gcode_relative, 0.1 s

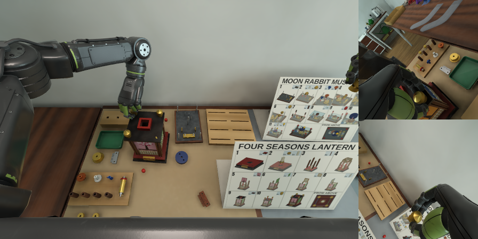R 352 -395 455, 0 0 -100, 92 40 0, 18, tips 14 28 124, 24 61 125, 6 61 126, -10 43 56, -22 42 51. L 464 176 214, 0 -1 -100, 94 -34 1, 26, tips 15 -25 124, 24 -65 126, 6 -66 125, -10 -43 56, -22 -41 51. Base. Head 0 55. Camera 95 -2 682, 57 0 -82, 0 -100 0

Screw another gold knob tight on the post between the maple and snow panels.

T1 G91 G1 X0.0 Y0.0 Z0.0 A0.0 B0.0 C0.0 S3.3
T2 G91 G1 X-0.8 Y0.1 Z-0.1 A0.0 B0.0 C3.7 S37.3
T2 M100 (thumb) -0.1 -1.2 0.0
T2 M100 (index) 0.1 1.3 0.1
T2 M100 (little) 0.9 2.0 1.2
